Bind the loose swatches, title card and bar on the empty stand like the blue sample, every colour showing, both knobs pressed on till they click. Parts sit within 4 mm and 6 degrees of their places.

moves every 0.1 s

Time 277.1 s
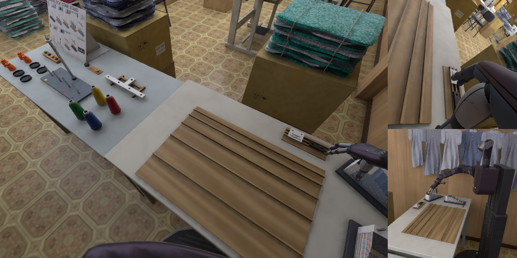C554 R617628312501600503457497590081t513490603i520589604m505589606r492533556l482532550e616557231 E514555

E444518
E430522
E438520
hold
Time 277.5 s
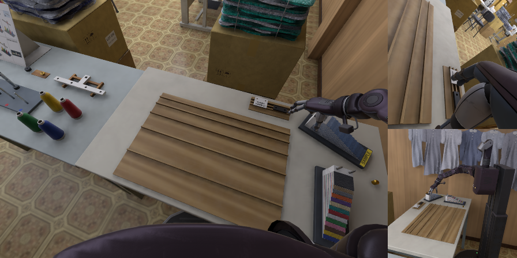C559 R592626341500600503435497576081t513490603i520589604m505589606r492533556l482532550e613556263 E499560

hold
hold
hold
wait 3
R497495503500502500500t500509502i500489501m500490500
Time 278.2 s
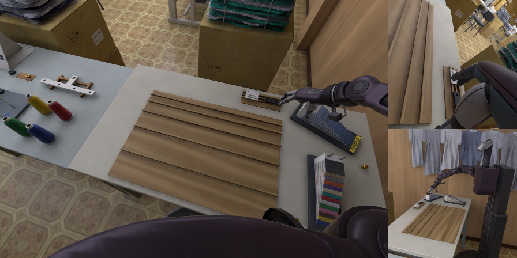C560 R588626345500600503432497574081t513490603i520589604m505589606r492533556l482532550e612556268 E497560

R495492508500506500500m500489500
R490493516500511500500t500508501i500495500
R487498522499516500500t500504500i500498500
R484502527500519500500t500503500i500499500
